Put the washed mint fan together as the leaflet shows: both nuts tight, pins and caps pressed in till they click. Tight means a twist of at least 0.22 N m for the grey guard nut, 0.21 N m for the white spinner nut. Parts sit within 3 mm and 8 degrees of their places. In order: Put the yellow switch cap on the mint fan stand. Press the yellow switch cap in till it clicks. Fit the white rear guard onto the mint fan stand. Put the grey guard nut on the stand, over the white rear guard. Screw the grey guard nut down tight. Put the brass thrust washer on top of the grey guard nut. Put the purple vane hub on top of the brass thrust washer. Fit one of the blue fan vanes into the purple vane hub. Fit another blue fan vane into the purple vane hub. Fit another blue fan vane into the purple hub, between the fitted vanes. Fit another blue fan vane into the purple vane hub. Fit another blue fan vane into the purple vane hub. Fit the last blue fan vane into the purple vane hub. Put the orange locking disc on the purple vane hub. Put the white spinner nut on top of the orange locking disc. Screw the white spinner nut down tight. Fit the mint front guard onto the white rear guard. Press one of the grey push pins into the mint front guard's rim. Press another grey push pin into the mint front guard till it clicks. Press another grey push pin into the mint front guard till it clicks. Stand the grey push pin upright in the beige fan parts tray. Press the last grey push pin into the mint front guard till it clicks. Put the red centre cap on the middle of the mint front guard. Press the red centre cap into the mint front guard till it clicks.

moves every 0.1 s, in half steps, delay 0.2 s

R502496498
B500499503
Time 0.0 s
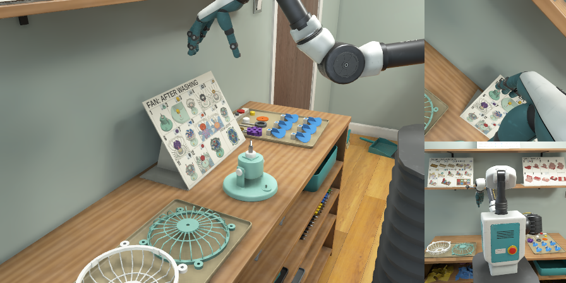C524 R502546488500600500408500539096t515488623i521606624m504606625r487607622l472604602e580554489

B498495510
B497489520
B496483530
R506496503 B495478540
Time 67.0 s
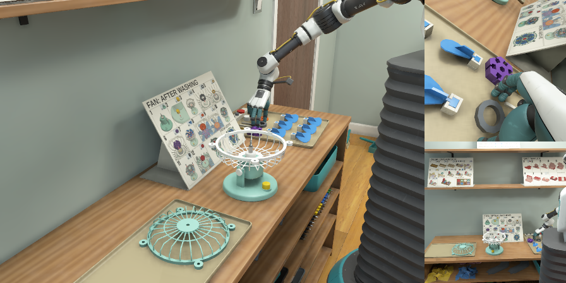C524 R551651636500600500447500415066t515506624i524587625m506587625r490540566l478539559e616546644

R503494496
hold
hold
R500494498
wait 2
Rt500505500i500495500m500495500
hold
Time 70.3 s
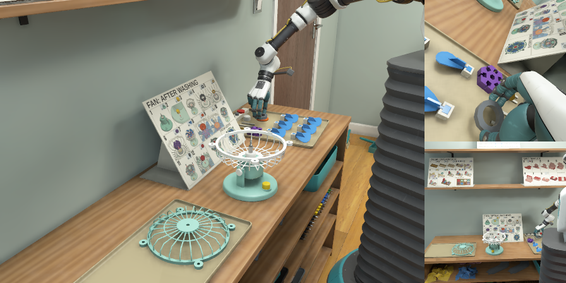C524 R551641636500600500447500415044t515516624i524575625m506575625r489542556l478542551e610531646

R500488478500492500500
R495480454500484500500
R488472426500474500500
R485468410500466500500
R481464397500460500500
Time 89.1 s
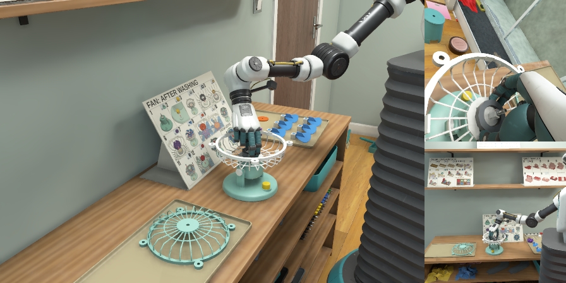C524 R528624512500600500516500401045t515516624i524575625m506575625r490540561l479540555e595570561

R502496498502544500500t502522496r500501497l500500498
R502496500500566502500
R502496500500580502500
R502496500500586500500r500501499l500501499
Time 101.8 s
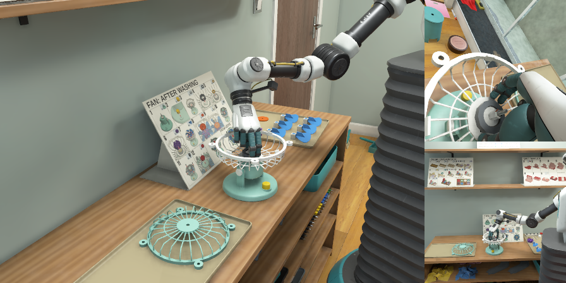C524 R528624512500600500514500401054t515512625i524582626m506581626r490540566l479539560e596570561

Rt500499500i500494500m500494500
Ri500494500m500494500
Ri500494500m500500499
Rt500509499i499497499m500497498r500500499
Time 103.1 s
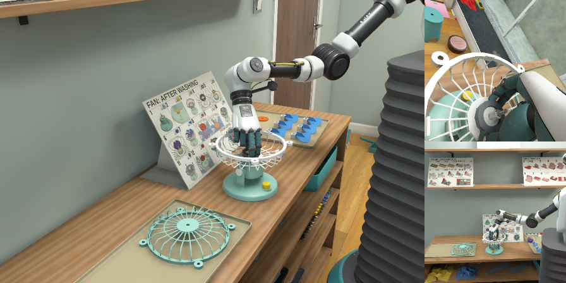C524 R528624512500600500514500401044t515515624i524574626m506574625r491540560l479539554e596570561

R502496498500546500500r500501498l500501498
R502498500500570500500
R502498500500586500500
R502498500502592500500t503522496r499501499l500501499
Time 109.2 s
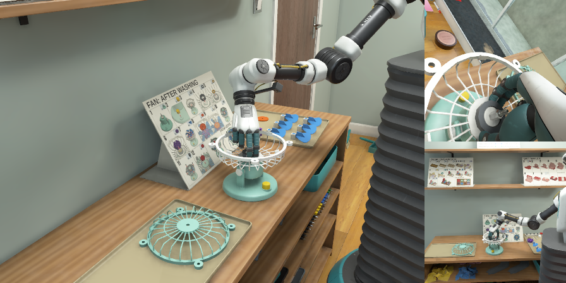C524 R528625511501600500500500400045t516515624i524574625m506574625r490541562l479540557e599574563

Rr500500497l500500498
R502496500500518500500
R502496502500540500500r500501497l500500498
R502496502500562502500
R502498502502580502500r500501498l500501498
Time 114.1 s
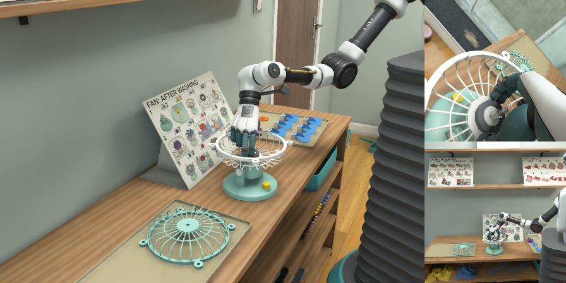C524 R528625511500600500491500400057t515511624i524582625m506582625r490540566l479539559e602577565

R502496502500496500500
hold
R502496500
hold
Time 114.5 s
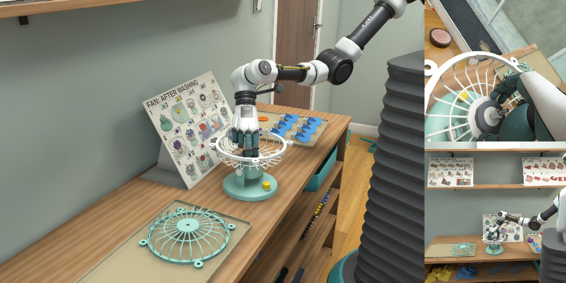C524 R528625512500600500495500400057t515511624i524582625m506583625r490540566l479539559e600575564

Rt500505500i500495500m500495500
hold
Rt500505500i500495500m500495500
Rt500499500i500495500m500495500
Rt500499500i500495500m500495500
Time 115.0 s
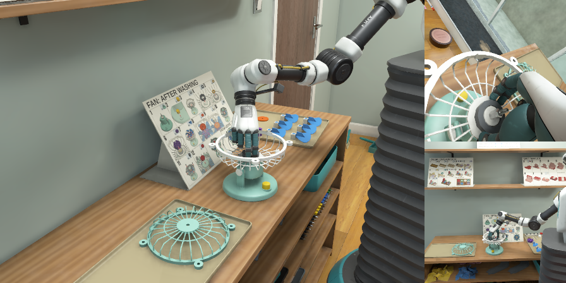C524 R527625512500600500495500400049t515514624i524577625m506578625r490540566l479539559e600575564

Rt500501500i500499500m500501500
Rt501515498i499495499m500496499r500500499l500500499
Rt502529495i499489498m500490497r500500497l501500497
Rt503537490i498483496m500484495
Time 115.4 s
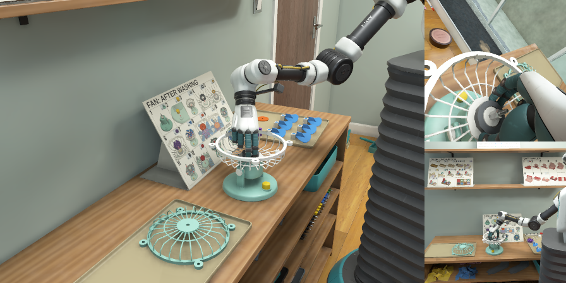C524 R527625511500600500495500400047t515514624i524575625m506576625r490540566l479539559e600575564

Ri498482496r500500497l501501497
Rt504536489i498480495m499482494r500500497
Rl500500498
R504496499500504500500r500500497l500500498
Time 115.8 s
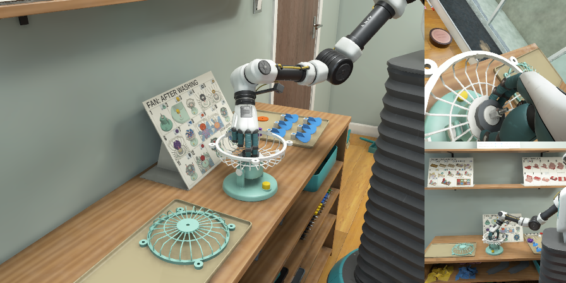C524 R527625512500600500495500400043t515517624i524575625m506575625r490540562l479540555e600575564

R504496499500522500500
R502498498500546500500t503529493i498484497m500486496r500501497l500501498
R502498498500570500500t503528493i498485497l500501498
R502498498502584500500t504532492i498483497m500485496r500501498
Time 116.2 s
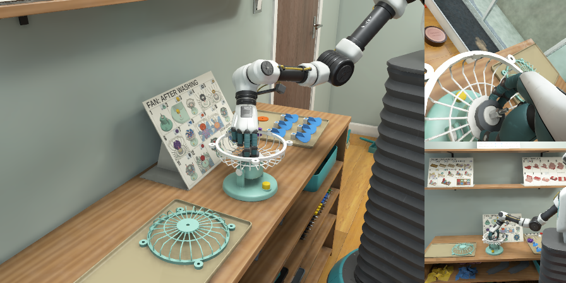C524 R527625512500600500479500402043t515516624i524575625m506574625r490541559l479540553e603578566

R502498498502592500500t504535490i498481496m500483495r500501498l500501499
R502500498500594502500t504537489i498481495m500482494
R502500500500594502500t505537489r499501499
R502500500502590500500m499483494r499501499
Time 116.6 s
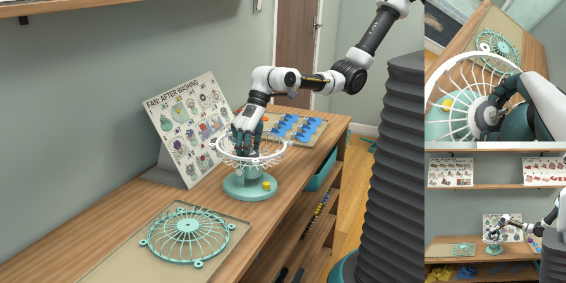C524 R527625512501600499426500433043t514516624i525574625m507574625r490542556l478541551e615586563

R502500498502580500500
R502500498502568500500
R502500500502554500500
R502500500502542500500
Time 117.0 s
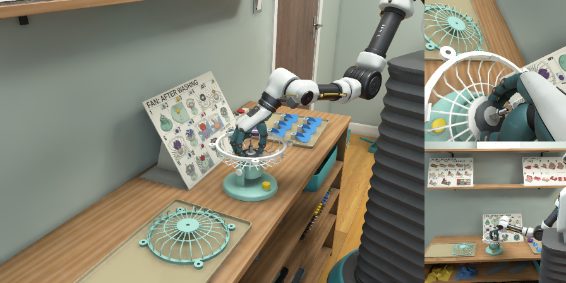C524 R527625512500600499401500489043t513516624i525574625m506574625r489543556l478541551e622586553

R502500500502536500500t508537489r500501500
R502500500502534500500
R502500500502534500500
R502500498500534500500
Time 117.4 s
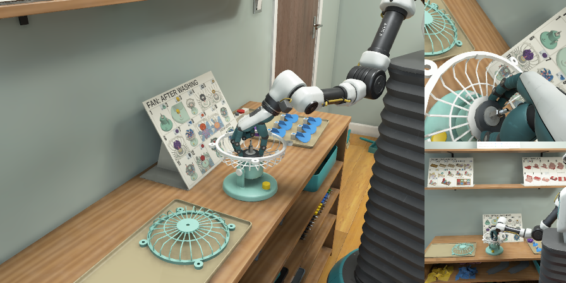C524 R527625512500600500401500511043t514516624i525574625m506574625r490543556l478541551e622584549

R502500500500534500500
R502500500502534500500
R502500500502534500500
R502500500500536500500t510537488
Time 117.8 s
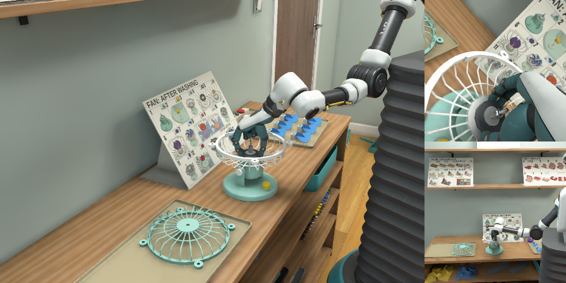C524 R527625512500600500407500537043t512516624i525574625m506574625r490543556l478541551e620582544

R502500500500536500500
R504500503502536498500t513538488i496482495m499482494
R504500503502536498500
R503500505500534500500
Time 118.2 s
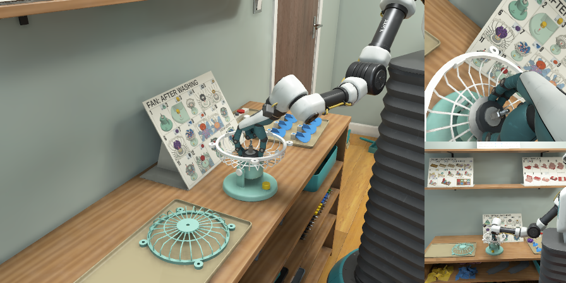C524 R527625512500600500417500555043t512516624i525573625m507575625r490543556l478541551e617578540

R505500505500522500500t512537489i497483496m498481494
hold
R507500505500506498500
Rt514537489
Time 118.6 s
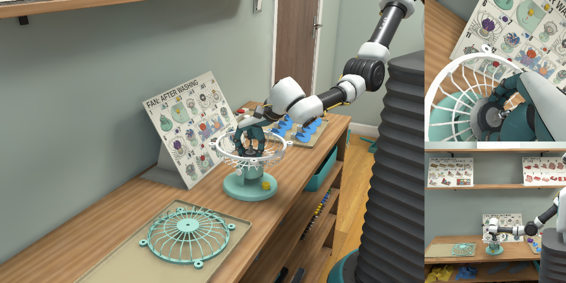C524 R527625512500600500425500566042t512516624i524572625m507575625r490543556l478541551e615575538

hold
Rt510529493i497487497m499485496
Rt503510499i499496499m500495499
Rt499499500i500501500m500501500
Rt499497500i500503500m500503500
Rt500496499i500505500m500505500
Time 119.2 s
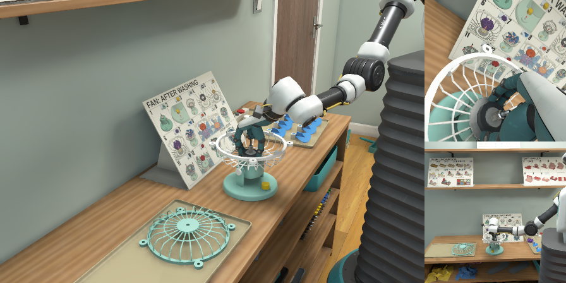C524 R527625512500600500426500567045t513515624i525573625m507576625r490543556l478541551e615575538

Rt501494500i499509500m499509500r500498503l500499501
Rt502496500i499510500m499509500r500499503l501498505
Rt501499500i499508500m499508500r500498506l500499504
R502498500t501502500i499505500r500499504l500499503
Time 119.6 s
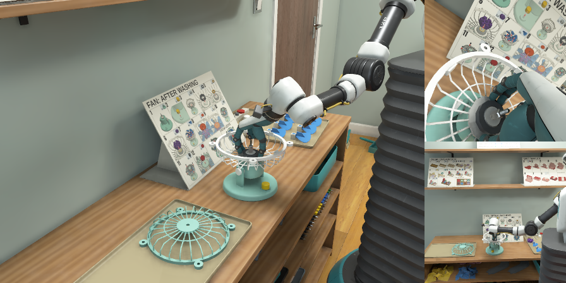C524 R527625512500600500427500568059t514509624i524582625m506584625r490542558l478540553e615575538

R502490500m500503501l500500502
R502480500m500501501r500500502
R502470500i500498500m500496500r500500502l501500502
R504468499i501496500m500494500r500500502
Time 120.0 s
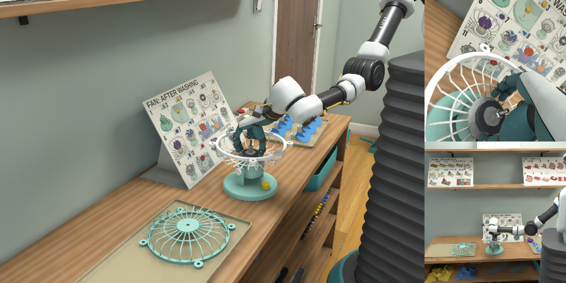C524 R527624512500600500427500568062t515511624i523586625m506589625r490541563l478540557e614574538

R504464499r500500502l501500502
R502456498
R502442498r500500501l500500501
R502438500
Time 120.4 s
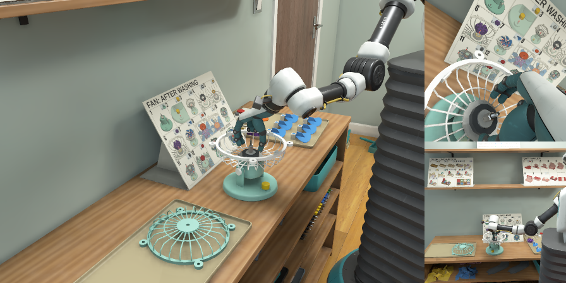C524 R527616512500600500427500568057t515511624i524583625m506583625r490541565l479539559e614574537

R502454500
hold
hold
hold
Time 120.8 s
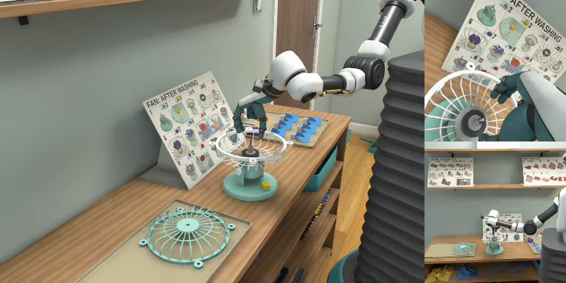C524 R527608512500600500427500568057t515511624i524582625m506583625r490541566l478539559e614573536

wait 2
Rt500498501i499503501m500495498
Rt500491501i496511501m499481489
Rt500483500i494518500m499468472
Rt501481499i494518498m500469461
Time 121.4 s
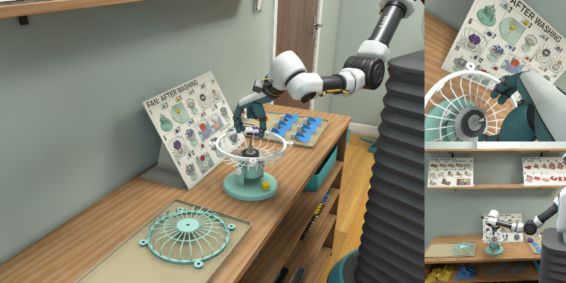C524 R527608512500600500427500568060t515505625i521591626m505568617r490541566l478539559e614573536

Rt501486498m500482466
Rt500494498m501494480
Ri498502499m501499491
Rm501500496
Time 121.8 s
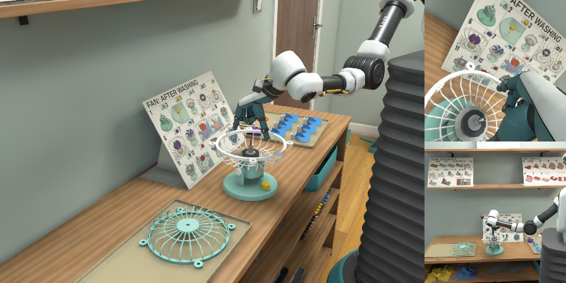C524 R527608512500600500427500568070t515489623i517604625m506543577r490541566l478539559e614573536

Rt500499500m500500498
hold
hold
hold
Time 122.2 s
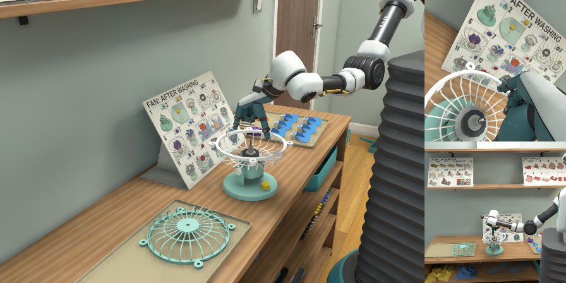C524 R527608512500600500427500568071t515487623i515603624m506543574r490541566l478539559e614573536

R507498526500498500500t500509502i500496501
R512502555t500512501i500488501
R516508589500496500500t500514500i500489500
R520510610500496502500t500510496i500492498
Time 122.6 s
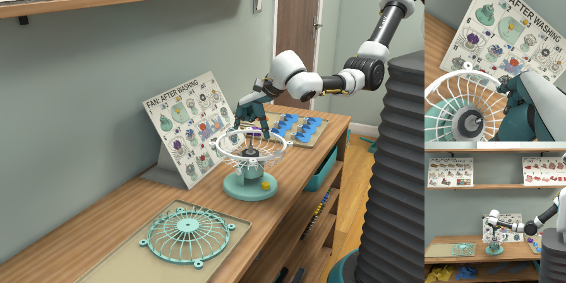C524 R528609517501600500426500567060t515496625i515597626m506543574r490541566l478539559e615576540

R523512625500494500500t500510491i500491488
R522512628502494500500t500512484i500488483
R522516630502490500500t501511486i501491485
R526522629500484500500t499503498i500500501
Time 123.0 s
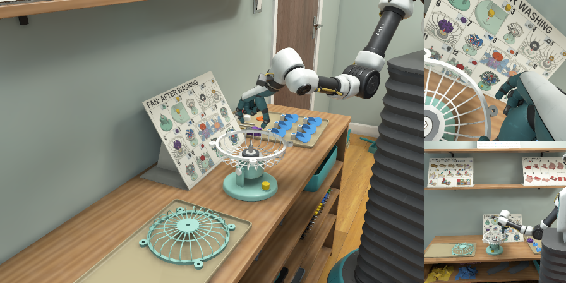C524 R533612546500600500423500564032t516514612i516578611m506543574r490541566l478539559e620587561

R527528627500478500500t500510497i501492499m500500498r500500498l501500499
R529532628502472500500t500502499i500499499m501500500r500500501l501500500
R529536624502468500500t500507497i501492495m500500499r500500499l500500499
R528538617500464500500t500497498i500502498m500500501r500500501l500500501
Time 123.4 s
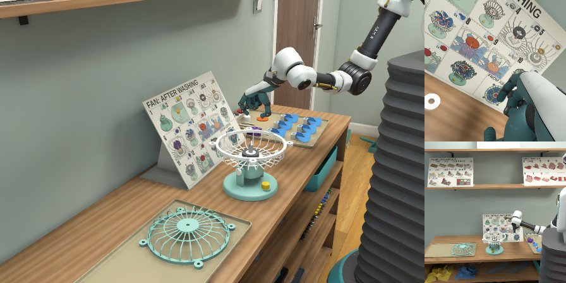C524 R537618569500600500414500552022t516521608i516573610m506543573r490541565l479539559e627590596

R525538605500464500500
R520536598500466500500
R515534594500466500500t500499500
R504536596500462500500
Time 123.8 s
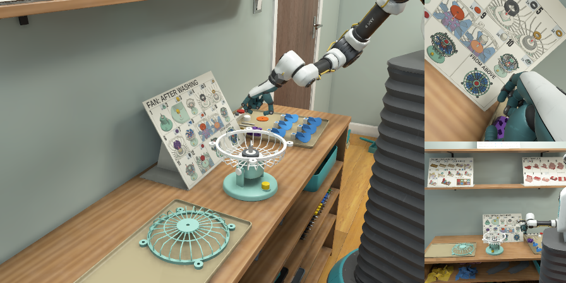C524 R543628595499600501403499525026t516519606i516575608m506543574r490541566l479539560e630569635

R493534588498458498500
R478528571498460498500
R466518550500466500500
R459512535500470500500
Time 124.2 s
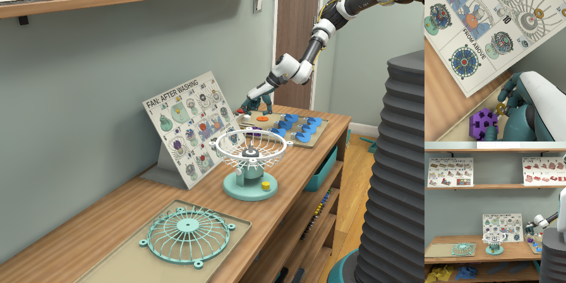C524 R541635612500600500400500497026t516519606i516575608m506543574r490541566l479539560e621540649

R458508529500472500500
R458508527500474502500
R461508525502476502500
R463506521502478500500
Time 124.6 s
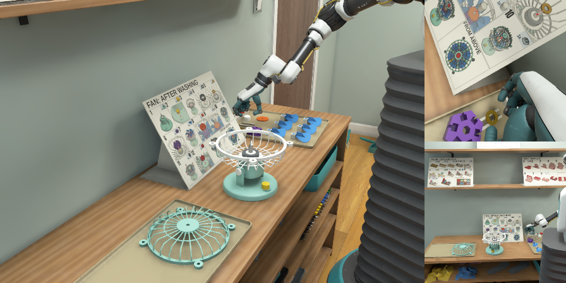C524 R533637618500600500402500480026t516519606i516575608m506543574r490541566l479539560e621546647

R472504517500480500500
R486500508
R498498500
R503496496502500500500
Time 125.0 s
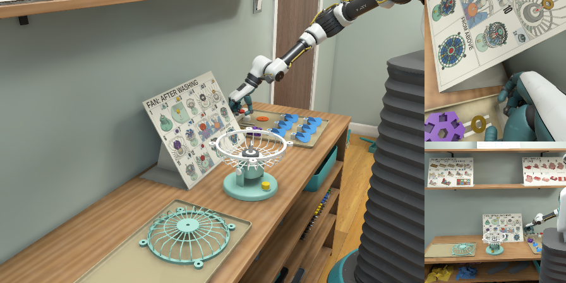C524 R527639622500600499405500467026t516519606i516575608m506543574r490541566l479539560e618550644

hold
hold
hold
R502496498
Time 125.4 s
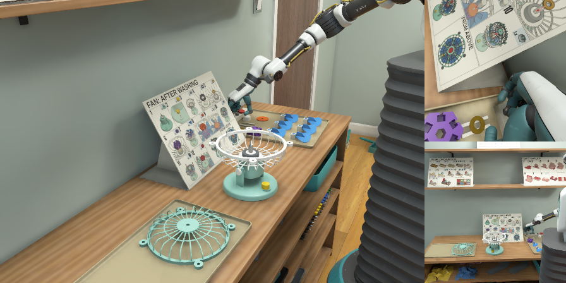C524 R527639622500600500405500467026t516519606i516575608m506543574r490541566l479539560e618550643

R503496496
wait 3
R508506502
R511516506
R509524506
R504524499
R503528496
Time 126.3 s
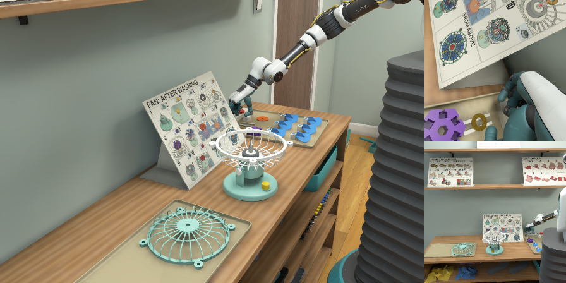C524 R528642623500600500405500467026t516519606i516575608m506543574r490541566l479539560e619553642

R503528496
R503528496
R503526496
R503526496
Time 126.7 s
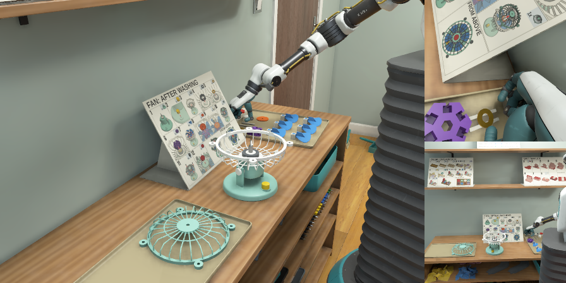C524 R528649623500600500405500467026t516519606i516575608m506543574r490541566l479539560e620561638

R502524498
R500514498
hold
hold
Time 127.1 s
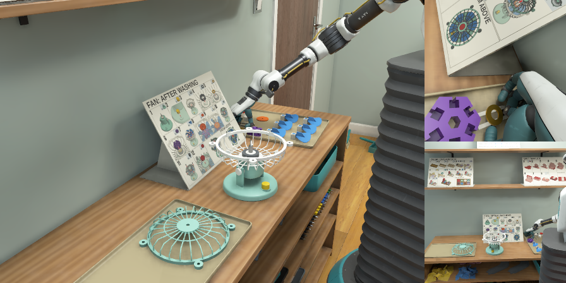C524 R528655623500600500405500467026t516519606i516575608m506543574r490541566l479539560e620565633

hold
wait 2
R502494498
hold
hold
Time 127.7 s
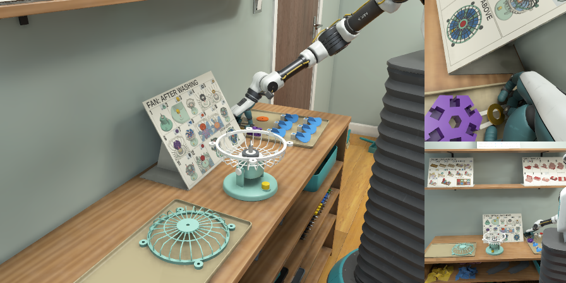C524 R528655623500600500405500467026t516519606i516575608m506543574r490541566l479539560e620565633

hold
Rt501505500i501495500
hold
Rt500501500i500495500
Rt500498500i500495500
Ri500495500
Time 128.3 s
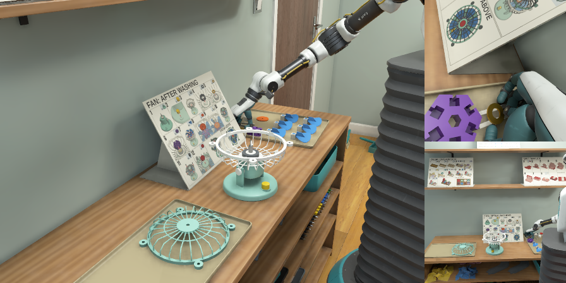C524 R528655624500600500405500467021t516521607i517571608m506543574r490541566l479539560e620565633

Rt500500499i500499499
Rt500502499i500499498m500500497r500500498l500500498
Ri500500499r500500497
Rt501503500i500498500m500500497r500500497l501500497
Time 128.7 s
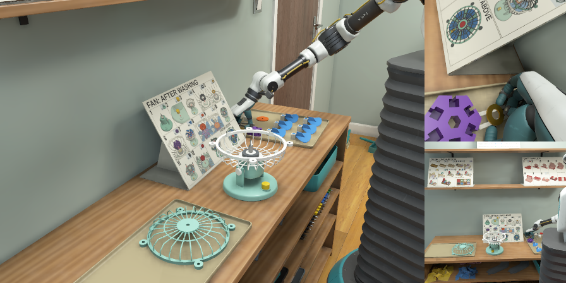C524 R528655623500600500405500467021t516519606i517568608m506543574r490541566l479539560e620565633

Rt501502500m500500497r500500497
Rl500501498
Ri501496499m500500498r500501498l500501498
Rt502502499m500500498r500501498
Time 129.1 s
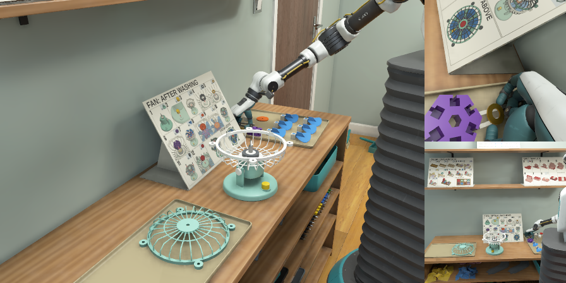C524 R528655623500600500406500467020t515521607i517568608m506544569r490541561l479540555e620565633

Rt502503499m500500497r500501498l500501498
Ri500496498r500501498
Rm500501498r500501498l500500498
hold
Rm500501499
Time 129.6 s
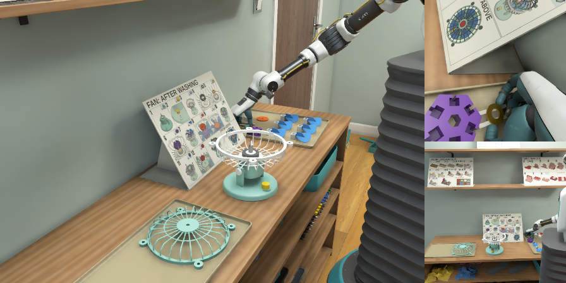C524 R528655623500600500406500467020t515522607i517569608m506545565r490542558l478541552e620565633

hold
R500492498
R500486498
R498480498
R501474496
R501474496
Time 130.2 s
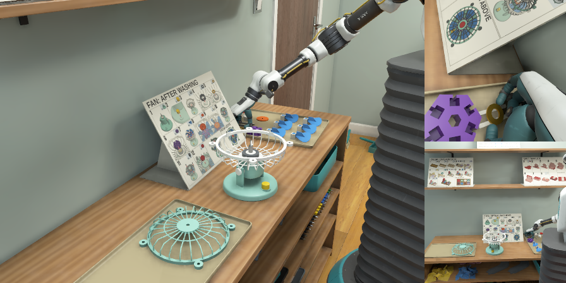C524 R528653624500600500406500467020t515522608i517568608m506545565r490542558l478541552e620564635

R503474496
R501472496
R501466496
R502472498t500503499i500497500
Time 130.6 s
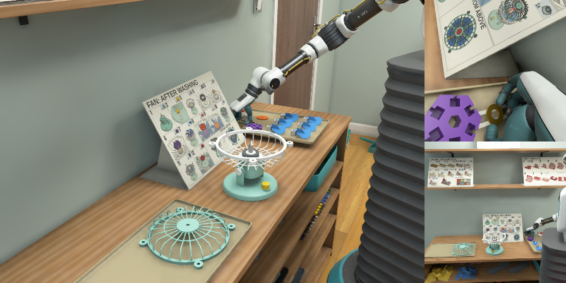C524 R528649623500600500406500467017t517523607i518565606m506545565r490542558l478541552e620560638

R504484499t500503499i500497500
Rt500505501i500497502m500499509r500498508l501498507
R503496496i500497502
Rt500504501i500496501
